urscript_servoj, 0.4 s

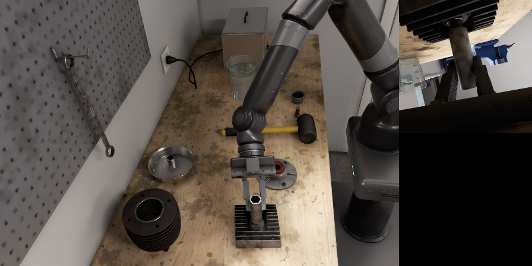R joints -1 29 38 116 70 37 55, 433 447 962, -16 83 -54, -98 -17 2, 26. Camera 381 945 1658, 24 -71 -66, -97 -22 -12
servoj([-0.0134, 0.5112, 0.6642, 2.0309, 1.2194, 0.6544, 0.9598])
rq_move(195)

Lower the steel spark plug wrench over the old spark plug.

servoj([-0.0104, 0.5131, 0.6701, 2.0387, 1.2351, 0.6333, 0.9203])
rq_move(255)
